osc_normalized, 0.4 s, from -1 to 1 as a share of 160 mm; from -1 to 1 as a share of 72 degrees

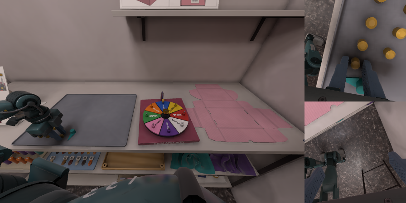R 352 -398 1052, 0 0 -100, 0 -100 0, 110. L 249 512 872, 0 0 -100, 94 35 0, 24. Base. Head 16 40. Camera 111 23 1300, 74 21 -64, 27 -96 0

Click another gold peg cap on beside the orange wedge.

[0.000, 0.000, 0.000, 0.000, 0.000, 0.000, -1.00, 0.002, -0.003, -0.015, 0.000, 0.000, 0.000, 0.57, 0.000, 0.000, 0.000, 0.000, 0.000]
